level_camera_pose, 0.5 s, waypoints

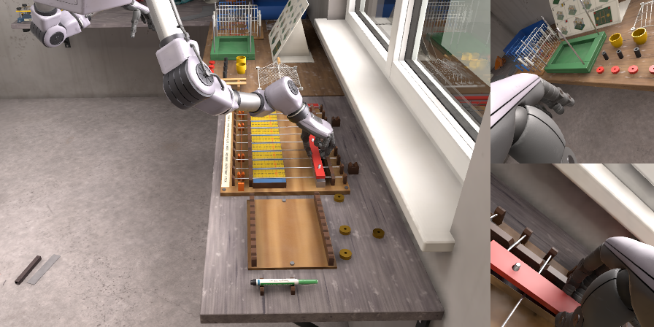R 200 701 1168, 1 100 -1, 100 -1 2, 19, tips 15 28 125, 22 62 125, 5 62 125, -12 43 56, -28 40 50. L -425 553 1902, 0 100 0, -63 0 -77, 96, tips 15 12 123, 26 -105 124, 5 -106 125, -16 -106 122, -40 -102 103. Base. Camera 743, -1 53 85, 100 1 0
R550675542501600499600499502019t500500500i500500500m500500500r500500500l500500500 L394638726500600500437500423096t500500500i500500500m500500500r500500500l500500500 B500500500

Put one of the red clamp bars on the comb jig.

R550675542501600499600499502021t500499500i500502500m500501500r500499500l500499501 L394638726500600500436500423096
